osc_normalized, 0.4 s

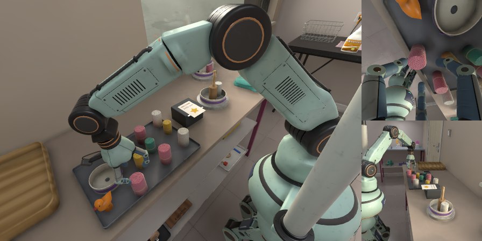R 365 412 126, -6 -14 -99, 62 -78 8, 67, tips 0 -42 147, 36 20 146, -36 20 146. Base. Camera 9 504 595, 56 -52 -64, -71 -71 -5

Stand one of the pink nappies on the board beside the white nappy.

[-0.019, 0.031, -0.151, 0.000, 0.000, 0.000, 0.05, 0.000, 0.000, 0.000, 0.000, 0.000, 0.000, 0.000, 0.000, 0.000, 0.000, 0.000, 0.000]
